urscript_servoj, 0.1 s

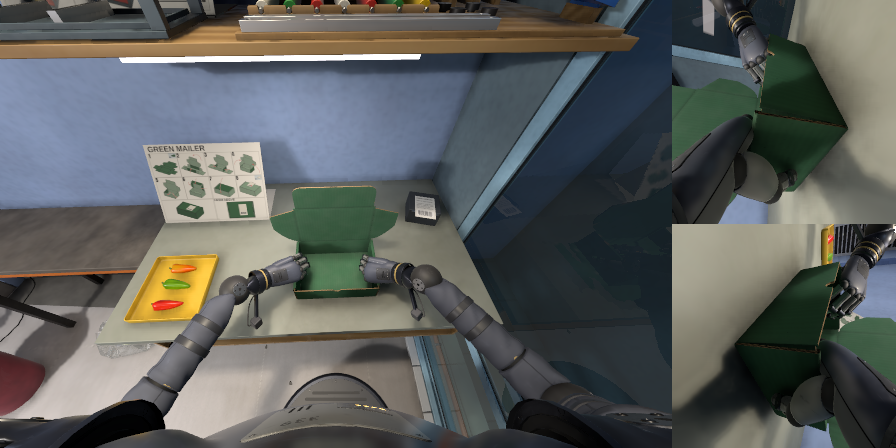R joints 7 33 -35 102 48 -38 -82, 494 -120 35, 69 0 -72, -6 100 -6, 3, tips 14 36 123, 20 55 126, 4 55 125, -13 54 121, -27 61 109. L joints -3 26 -20 100 70 -34 -98, 489 123 40, 68 -13 -72, -8 97 -25, 5, tips 16 -36 123, 22 -54 124, 5 -58 124, -12 -62 121, -27 -66 109. Torso joints 797. Base. Head 0 50. Camera 127 0 704, 64 0 -77, 0 -100 0
servoj([0.1171, 0.5755, -0.6045, 1.7879, 0.8389, -0.6682, -1.4392]) # right
rq_move(246) # right
set_thumb([0.014, 0.036, 0.123]) # right
set_index([0.020, 0.055, 0.126]) # right
set_middle([0.004, 0.055, 0.125]) # right
set_ring([-0.013, 0.054, 0.121]) # right
set_little([-0.027, 0.061, 0.109]) # right
servoj([-0.0521, 0.4582, -0.3570, 1.7441, 1.2152, -0.6020, -1.7165]) # left
rq_move(242) # left
set_thumb([0.016, -0.036, 0.123]) # left
set_index([0.022, -0.054, 0.124]) # left
set_middle([0.005, -0.058, 0.124]) # left
set_ring([-0.012, -0.062, 0.121]) # left
set_little([-0.027, -0.066, 0.109]) # left
set_torso([0.797])
set_base([0.000, 0.000, 0.0000])
set_head([-0.0013, 0.8739])

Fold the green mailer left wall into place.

servoj([0.1183, 0.5746, -0.6070, 1.7819, 0.8407, -0.6671, -1.4426]) # right
rq_move(255) # right
set_thumb([0.015, 0.070, 0.106]) # right
set_index([0.020, 0.035, 0.116]) # right
set_middle([0.004, 0.048, 0.122]) # right
set_ring([-0.012, 0.048, 0.118]) # right
servoj([-0.0537, 0.4565, -0.3650, 1.7106, 1.2733, -0.5771, -1.7836]) # left
rq_move(255) # left
set_thumb([0.020, -0.068, 0.107]) # left
set_index([0.020, -0.043, 0.119]) # left
set_middle([0.004, -0.053, 0.122]) # left
set_ring([-0.012, -0.058, 0.120]) # left
set_little([-0.028, -0.061, 0.108]) # left
set_base([0.000, 0.000, -0.0003])
